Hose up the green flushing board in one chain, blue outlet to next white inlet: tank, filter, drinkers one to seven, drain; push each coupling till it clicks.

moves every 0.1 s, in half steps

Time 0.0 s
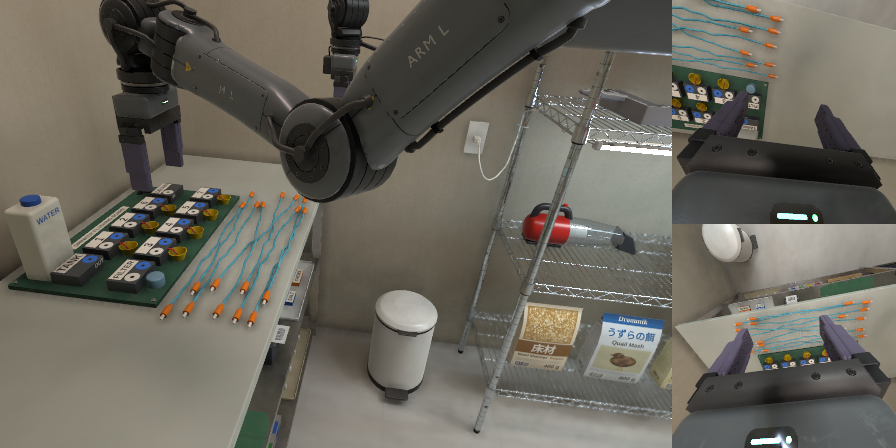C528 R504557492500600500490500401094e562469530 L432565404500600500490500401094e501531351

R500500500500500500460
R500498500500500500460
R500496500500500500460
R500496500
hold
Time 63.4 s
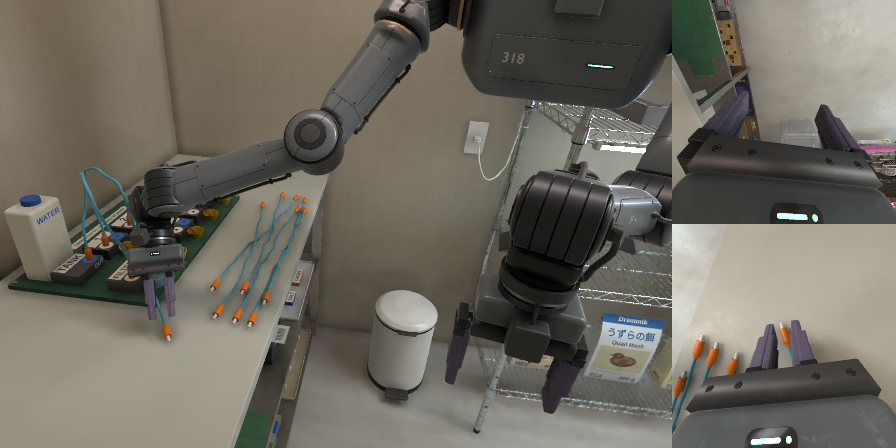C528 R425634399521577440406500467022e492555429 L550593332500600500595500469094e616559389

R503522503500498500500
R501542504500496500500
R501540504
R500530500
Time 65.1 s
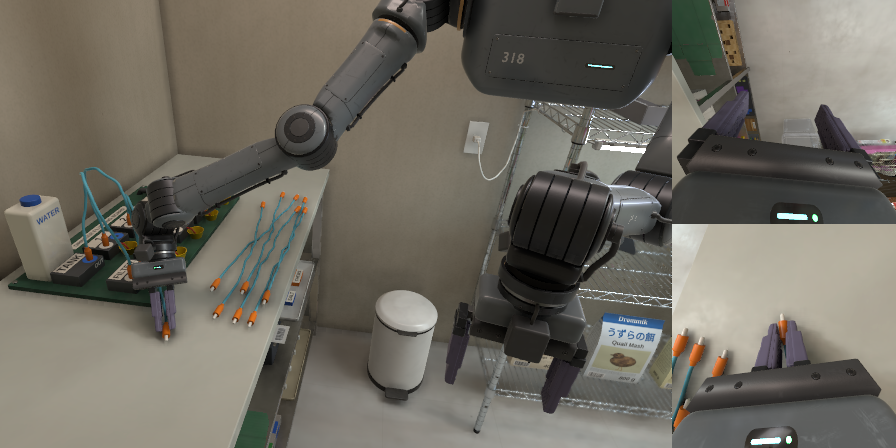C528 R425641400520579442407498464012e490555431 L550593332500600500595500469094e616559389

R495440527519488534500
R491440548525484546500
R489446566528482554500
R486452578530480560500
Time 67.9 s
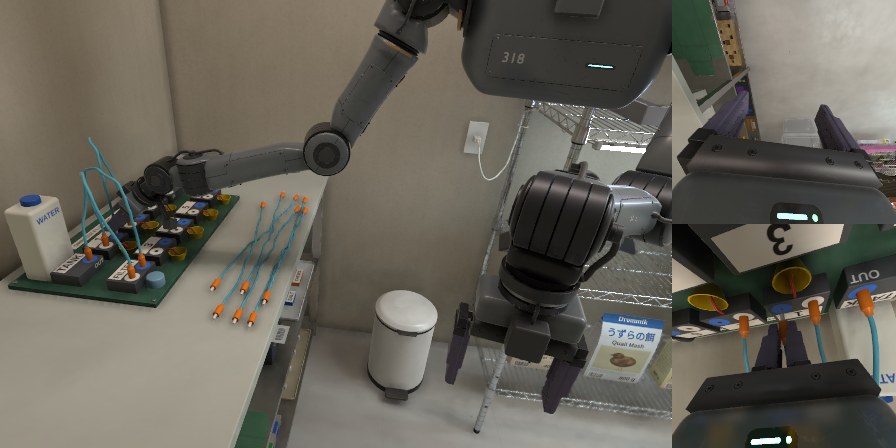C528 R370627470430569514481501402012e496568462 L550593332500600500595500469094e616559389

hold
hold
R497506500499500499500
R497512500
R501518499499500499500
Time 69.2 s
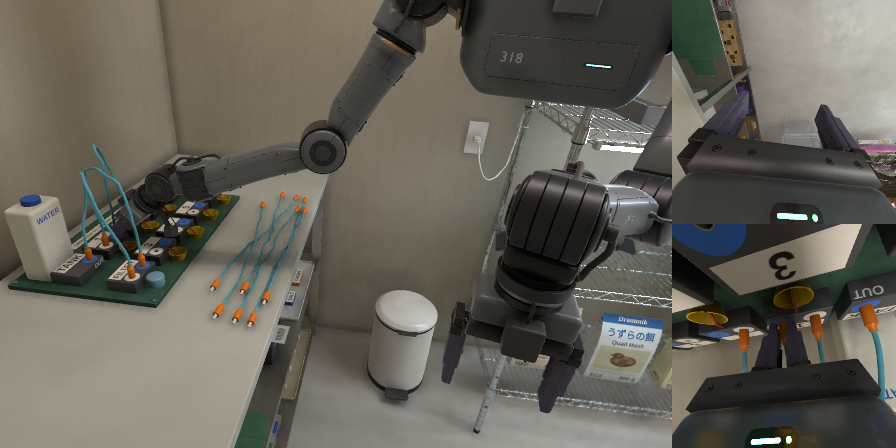C528 R370632470430570514481501402012e496568462 L549593332500600500595500469094e616559389

R527546496499500487500
hold
hold
R514524497499500493500
R503506500499500499510
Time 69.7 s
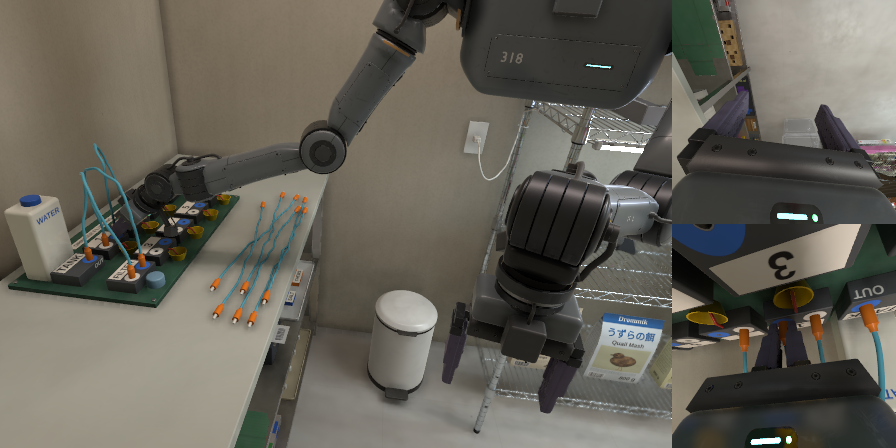C528 R370632470430570514481500402012e495568462 L550593332500600500595500469094e616559389

R500502500500500500509
R500500500
hold
hold
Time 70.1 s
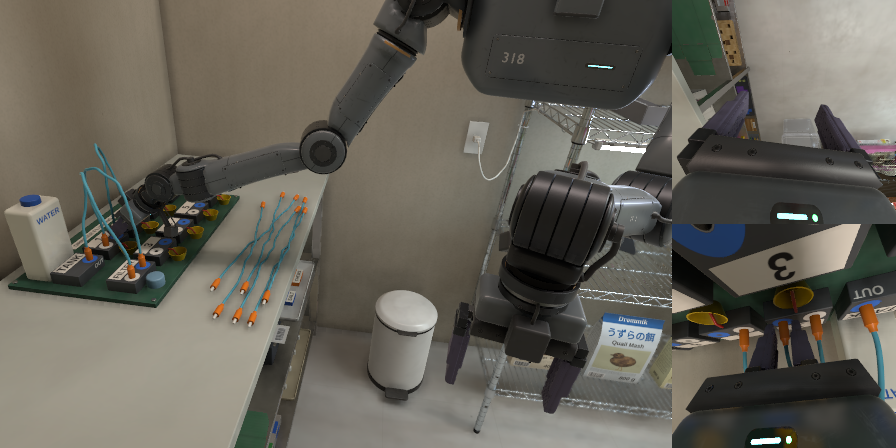C528 R370633470430570514481501402022e495567462 L550592332500600500595500469094e616559389

hold
R503496500
R518480496
R540462492
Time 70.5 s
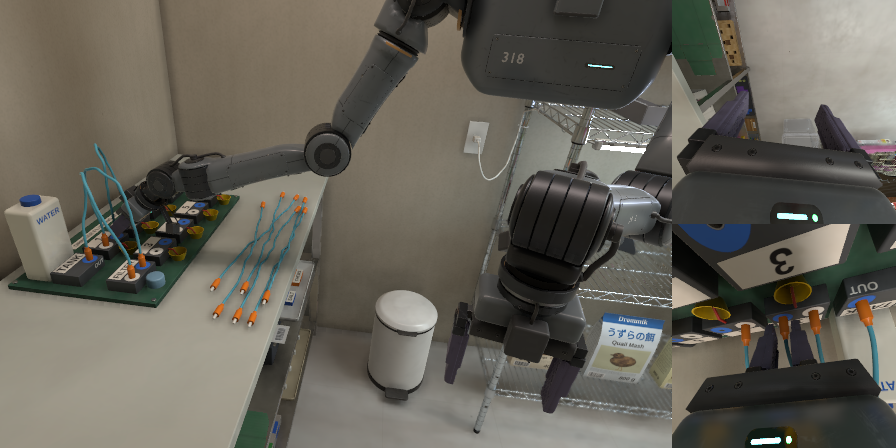C528 R373629470430570514481501402021e497569462 L550592332500600500595500469094e616559389

R560446487
R570434485
R572428485
R574430493503496497500
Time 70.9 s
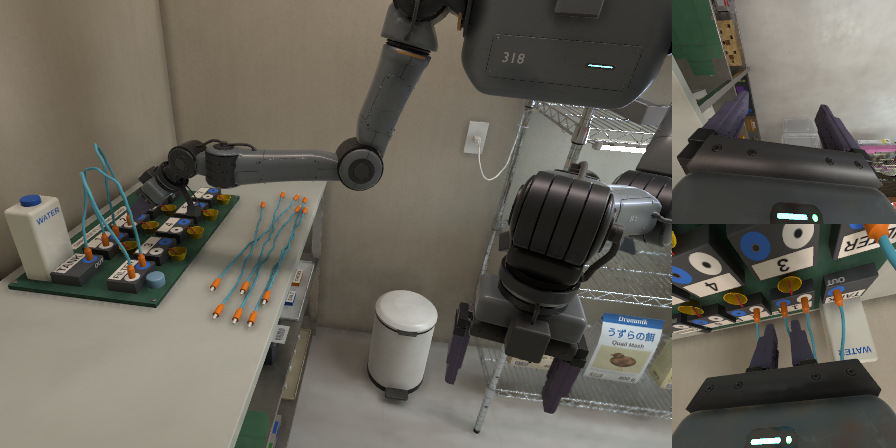C528 R388614466430570514481501402021e514575462 L550592332500600500595500469094e616559389

R580448514512486486500
R586472539522474473500
R580498562532466464500
R572518577537460458500
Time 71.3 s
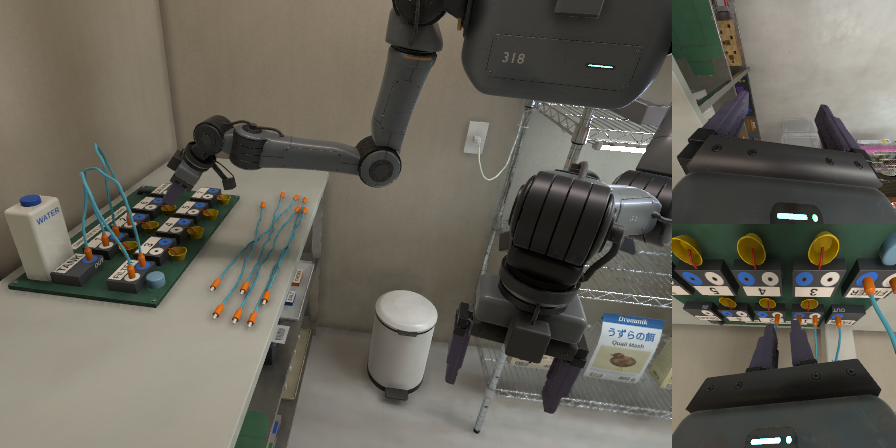C528 R406610476444581515504521402021e525578474 L550593332500600500595500469094e616559389

R568524584539456457500
R569526586537456455500
R568526587537458455500
R565524590537458455500
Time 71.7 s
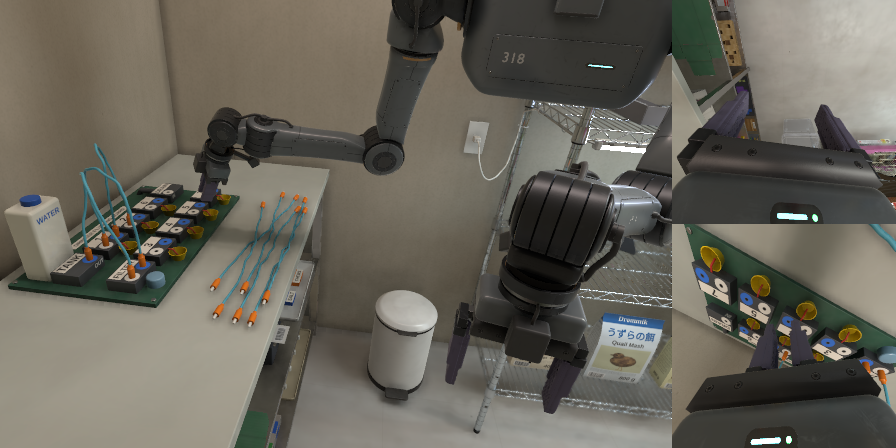C528 R421616495466591525545539420021e529576488 L550592332500600500595500469094e616559389

R564522591537458455500
R564522594537458455500
R561524597537458455500
R558522600539456457500
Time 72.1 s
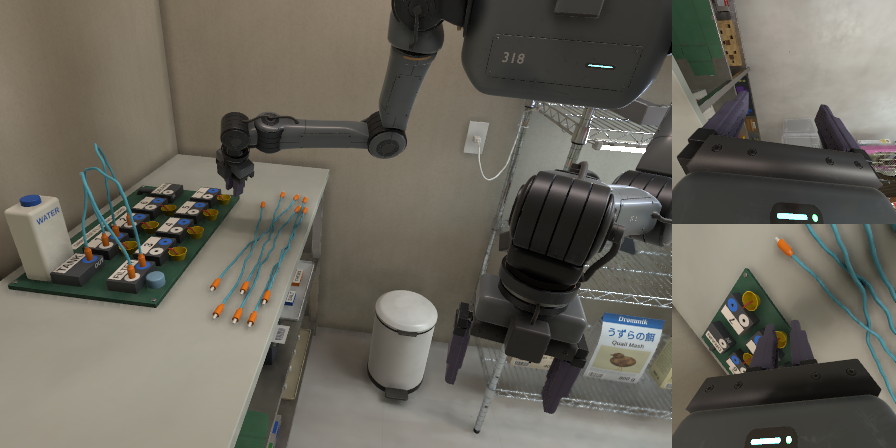C528 R435621516486589544580536452021e532570503 L550592332500600500595500469094e616559389

R557522601537456458500
R554522601536458457500
R548530593536458457500
R538538577536460460500
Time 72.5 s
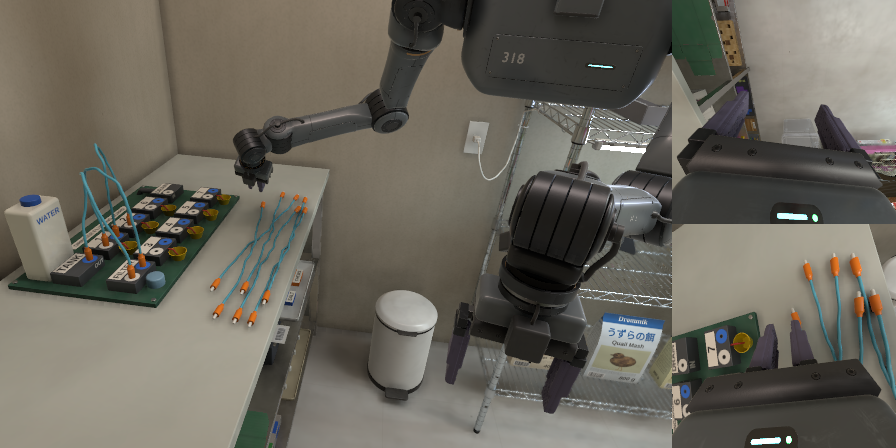C528 R445626535494578562597518486021e533559520 L550593332500600500595500469094e616559389

R525540548527470468500
R510538521519480479500
R503528506510488487500
R501514501504494493500
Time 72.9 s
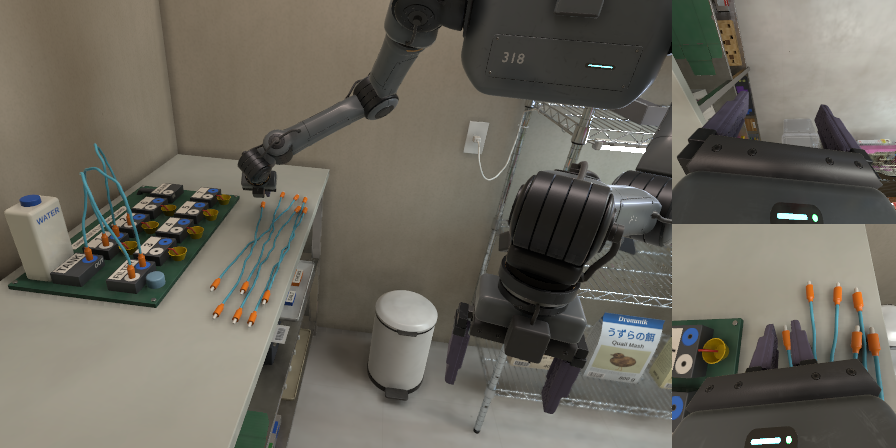C528 R448633542496568574600501505021e526553527 L550592332500600500595500469094e616559389

hold
R500502500
hold
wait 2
R497518497
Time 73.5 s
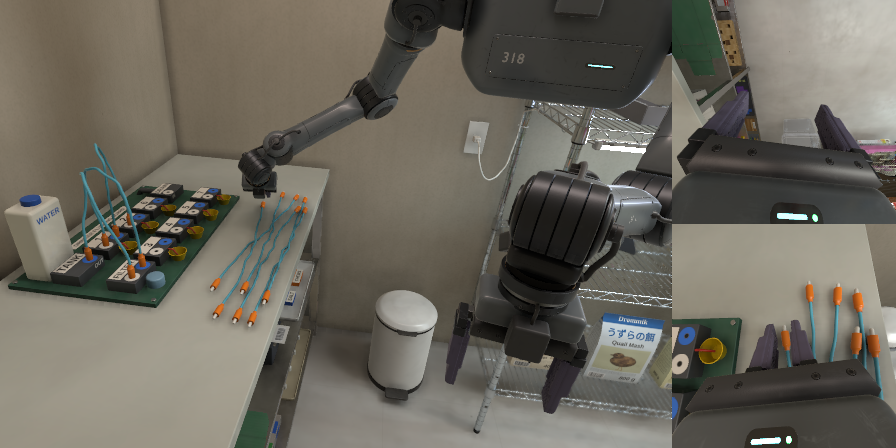C528 R449634543496567574600500506021e525553526 L550593332500600500595500469094e616559389

R494538497
R497540497
R499532499
R500518500
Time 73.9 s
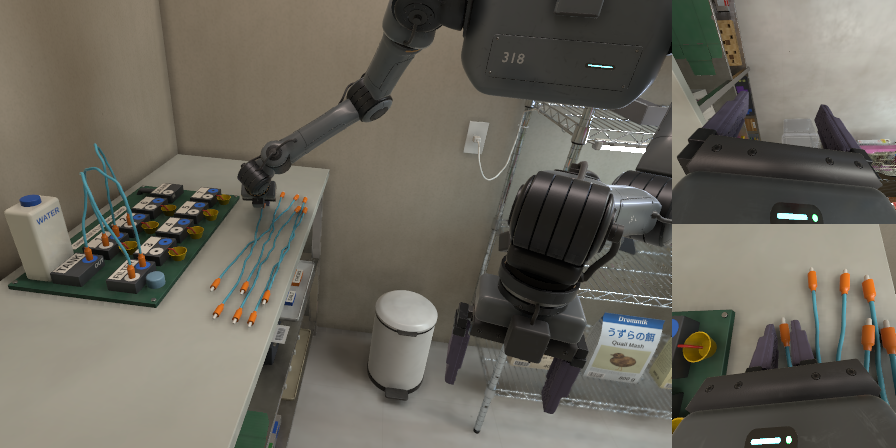C528 R448641542496567574600500506021e521554524 L550592332500600500595500469094e616559389

hold
hold
R500500500500498500479
hold
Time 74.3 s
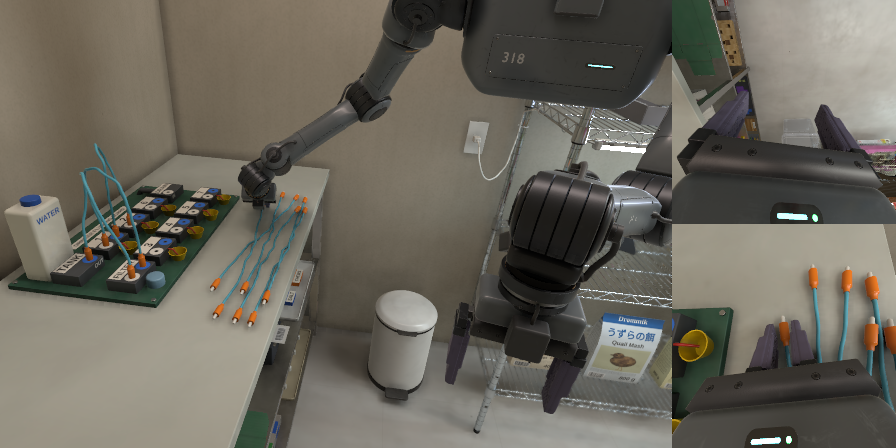C528 R448643542495567574600500506021e521554524 L550593332500600500595500469094e616559389

hold
R500500500
hold
hold
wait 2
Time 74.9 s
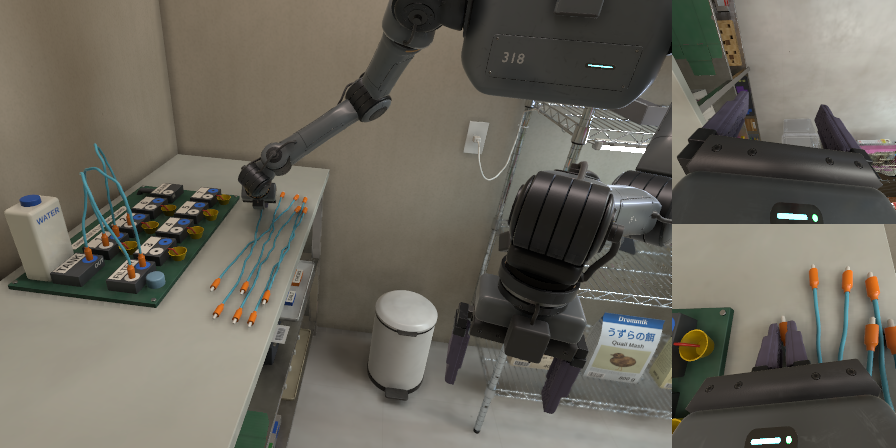C528 R448643542495567574600500506012e521554524 L550593332500600500595500469094e616559389

R499474496493508507500
R495446489484518515500
R482434476473528526500
R468434456464536535500
